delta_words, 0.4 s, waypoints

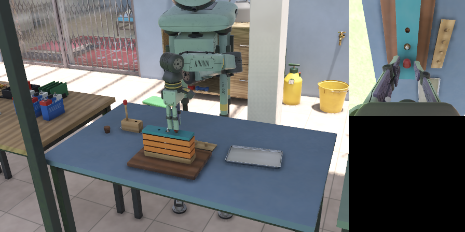R -32 641 1339, 0 100 -1, 42 1 91, 32. Base. Camera 826, -2 42 91, 100 6 0

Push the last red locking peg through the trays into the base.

R left 31 up 57 away 44 tipaway 0 B500500500
